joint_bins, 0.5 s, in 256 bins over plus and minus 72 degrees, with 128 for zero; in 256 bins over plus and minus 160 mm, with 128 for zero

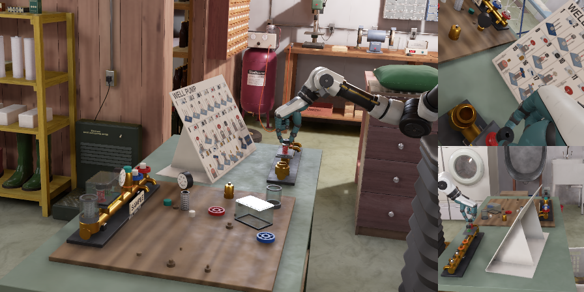R joints 16 40 99 49 -77 -10, 502 -401 1007, 0 0 -100, 96 30 0, 6, tips 15 31 124, 16 60 125, 7 45 63, -10 43 56, -22 42 51. Torso joints 446. Base. Camera 418 1358 1482, 16 -95 -28, -98 -18 4

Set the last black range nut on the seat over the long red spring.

135 94 126 43 104 203 0 128 128 128 128 128 128 128 128 128 128 128 128 128 128 128 128 128 128 128
